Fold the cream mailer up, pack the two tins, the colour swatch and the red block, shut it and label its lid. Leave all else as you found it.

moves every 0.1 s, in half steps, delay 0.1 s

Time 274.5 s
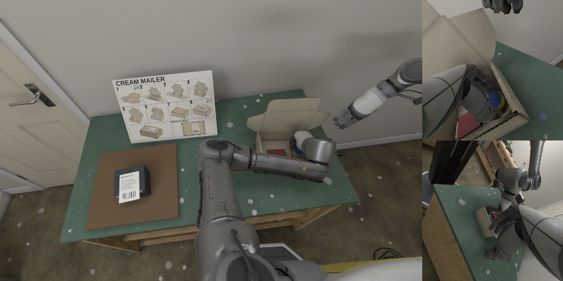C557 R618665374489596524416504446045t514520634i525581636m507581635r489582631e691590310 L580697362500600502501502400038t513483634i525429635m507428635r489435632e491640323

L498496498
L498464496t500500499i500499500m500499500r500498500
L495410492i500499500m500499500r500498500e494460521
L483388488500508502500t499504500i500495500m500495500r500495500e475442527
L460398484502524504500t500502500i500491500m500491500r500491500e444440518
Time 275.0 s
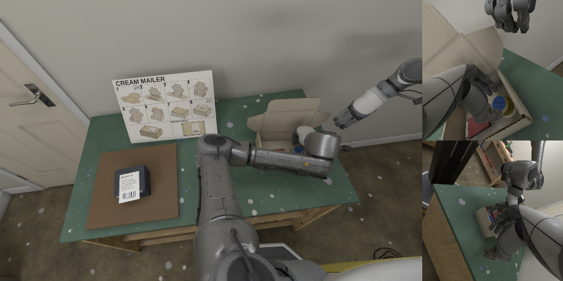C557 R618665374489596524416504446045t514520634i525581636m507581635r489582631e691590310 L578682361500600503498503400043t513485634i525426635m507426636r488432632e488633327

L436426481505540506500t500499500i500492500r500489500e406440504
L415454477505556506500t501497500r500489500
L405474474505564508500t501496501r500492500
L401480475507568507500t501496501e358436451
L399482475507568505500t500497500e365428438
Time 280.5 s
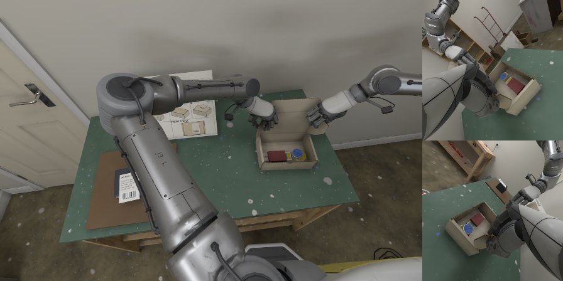C557 R591664371491599513403494477013t517539631i523564633m507571634r489574631e683588318 L537663370509599513402506521013t517461631i523435633m507429634r489427631e450575320

Rt497485503i501511502m500504501r500501500 L506498495500498500500t497515503i502490502m500496501r500498500
Rt497483503i501511502 Lt497518503i501490502
Rt497486502 Lt497515502m500496501
R498498496t499493501m500501501 Lt499508501
Lt500503500
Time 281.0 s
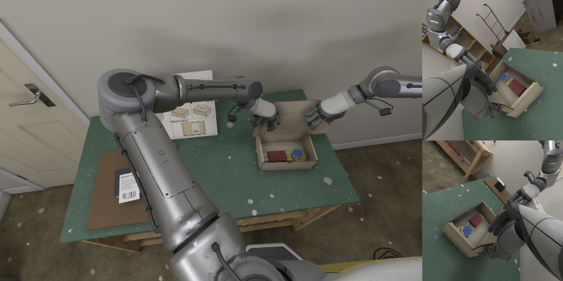C557 R590664370491599513402494479037t514521635i525574635m507574635r489575631e683588318 L538663370509599512402506519037t514479635i525426635m507426635r489425631e451573321

Rt500501500 Lt500499500r500499500
Rt501503500 Lt501497500
Rt501505500 Lt501495500
Rt501506499 Lt501494499
Rt501506499 Lt501494499
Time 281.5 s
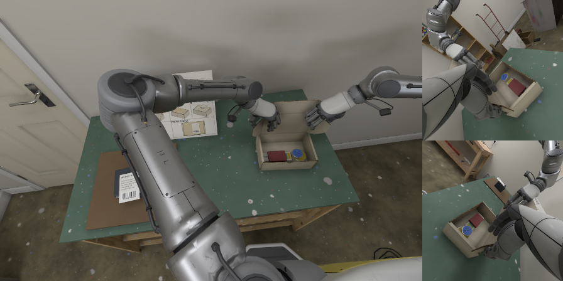C557 R590664370491599513402494479037t514522635i525575635m507575636r489575631e683588318 L538663370509599512402506519037t514478635i525426635m507426635r489425631e451573321

Rt501506499 Lt501494499
Rt501505499
Rt501505499 Lt501495499
Rt501505499 Lt501495499
Lt501495500
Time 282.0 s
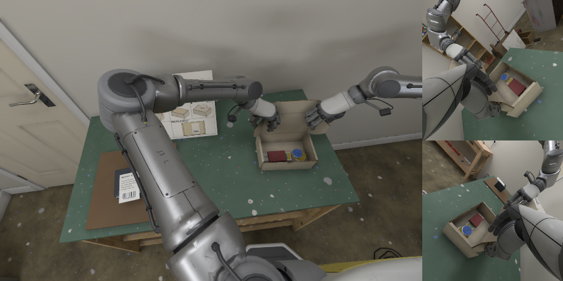C557 R590664370491599513402494479033t514526634i525575635m507575636r489575631e683588318 L538663370509599512402506519033t514474634i525426635m507426635r489425631e451573321

Rt501505500
Lt501496500
hold
hold
hold
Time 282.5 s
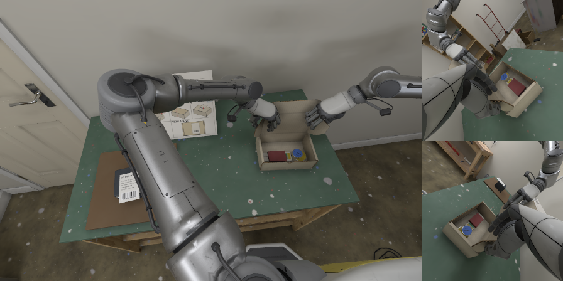C557 R590664370491599513402494479031t515528634i525575635m507575636r489575631e683588318 L538663370509599512402506519031t515473634i525426635m507426635r489425631e451573321

R499498490i500499500m500499500 L501498488
R498498482500502500500t500501500i500496500m500495500r500497500 L502498482500498500500t500498500i500503500m500504500r500504500
R490498481502510498500i500495500m500494500r500496500 L510498481500490502500t500499500i500504500
R480500486502518496500i500495500m500494500 L519500486500480504500i500504500m500505500r500504500
R479500490502520496500i500495500m500494500r500496500 L521500490500478504500i500504500m500505500r500504500
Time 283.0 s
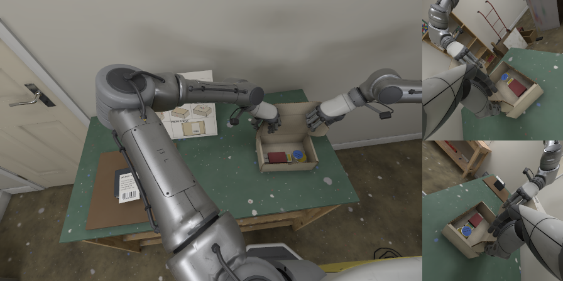C557 R588664367494599514401496487028t514526635i525570635m507569636r489572631e683586318 L540663367506599513401505511029t514475635i525429635m507430635r489428631e453567321

R481498492502520498500i500495500m500494500r500496500 L519498494502482504500i500504500m500505500r500504500
R483498494500518500500i500495500m500494500r500496500 L515498494502484502500i500504500m500505500r500504500
R487498495500514502500i500495500m500494500r500496500 L511498495500486498500i500504500m500505500r500504500
R492498497500510502500i500495500m500494500r500496500 L508498495500490498500i500504500m500505500r500504500
R494498497500506502500i500494500m500494500r500496500e498500502 L502498498502492500500i500505500m500505500r500505500
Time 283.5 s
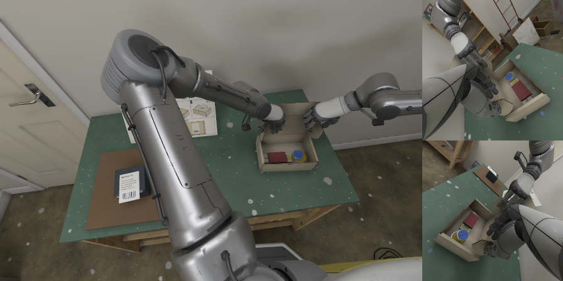C557 R585664367496599515400496501021t514524635i525563636m507560636r489566631e682584318 L543663366504599513400504498024t514476635i525435635m507437635r489434631e462556322

R495500494502504502500i500494499r500496500e496498502 L502500496504494500500i500505500m500505500r500505500
R497500494504504502500t501506499m500499499r500495500e500504500 L503500494i500505500m500505500r500505500
R499502492506502499500t502514497i499497498m500498498r500493500 L501500492504498500500i500505500m500504500r499505500
R497500494t502521495i498494498m500496498r500491500 L499500494i500505500r499505500
R497500494502500502500t503525493i498492497m499495498r500492500 L499500494504500500500t502487498i499503499m500501499r500507500
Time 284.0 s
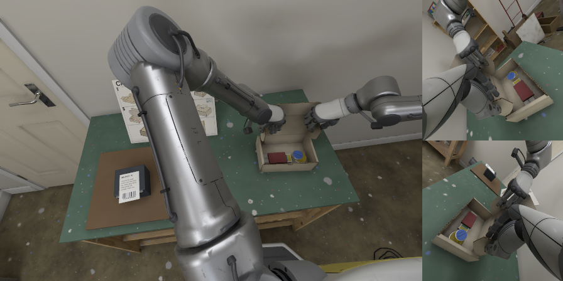C557 R585664366497598518400496503009t515530634i524555634m507555634r489559631e683584318 L543664366504599517400505494016t514476635i525442636m507444635r489441632e470548323

Rt502519494 L500500496502500500500t502478495i499506497m500503498
Rt501517495i499492497m500496499r499496500 Lt503473492i498508495m499504497
Rt501516495r499498500 Lt502480493
Rt501517494i499491496m500495498 Lt501482494i499508497m500504499r500502500
Rt501519494i498491496 Lt501484495r500503499
